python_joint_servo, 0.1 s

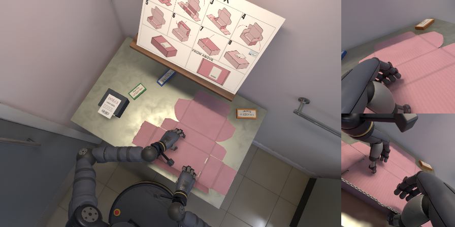R joints 40 18 -68 127 4 -95 65, 432 33 62, 20 14 -97, 95 20 22, 38, tips 15 20 125, 21 73 125, 4 73 125, -12 74 122, -28 77 110. L joints 30 43 -45 116 20 -61 70, 552 143 25, 21 -36 -91, -98 -14 -17, 57, tips 14 -10 125, 21 -82 126, 4 -83 125, -12 -83 122, -28 -86 110. Torso joints 635. Base. Camera 434 114 1231, 17 13 -98, 63 -78 0
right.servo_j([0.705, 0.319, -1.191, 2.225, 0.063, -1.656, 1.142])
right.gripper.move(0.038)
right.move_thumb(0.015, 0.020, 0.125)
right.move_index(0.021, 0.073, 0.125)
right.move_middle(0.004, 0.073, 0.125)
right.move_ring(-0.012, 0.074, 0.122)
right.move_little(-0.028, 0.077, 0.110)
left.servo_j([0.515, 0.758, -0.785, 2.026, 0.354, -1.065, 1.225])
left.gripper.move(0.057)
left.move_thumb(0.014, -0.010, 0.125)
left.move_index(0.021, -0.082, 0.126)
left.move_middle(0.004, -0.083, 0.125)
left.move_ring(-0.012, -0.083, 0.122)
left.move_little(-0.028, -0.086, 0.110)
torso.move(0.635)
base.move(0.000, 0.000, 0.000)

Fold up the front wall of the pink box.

right.servo_j([0.731, 0.258, -1.148, 2.136, 0.189, -1.745, 1.105])
right.gripper.move(0.034)
right.move_thumb(0.015, 0.019, 0.125)
right.move_index(0.021, 0.068, 0.125)
right.move_middle(0.004, 0.068, 0.125)
right.move_ring(-0.012, 0.069, 0.122)
right.move_little(-0.028, 0.074, 0.110)
left.servo_j([0.513, 0.802, -0.745, 2.014, 0.406, -1.002, 1.212])
left.gripper.move(0.096)
left.move_thumb(0.009, 0.026, 0.117)
left.move_index(0.021, -0.096, 0.126)
left.move_middle(0.004, -0.096, 0.125)
left.move_ring(-0.012, -0.096, 0.122)
left.move_little(-0.027, -0.097, 0.106)
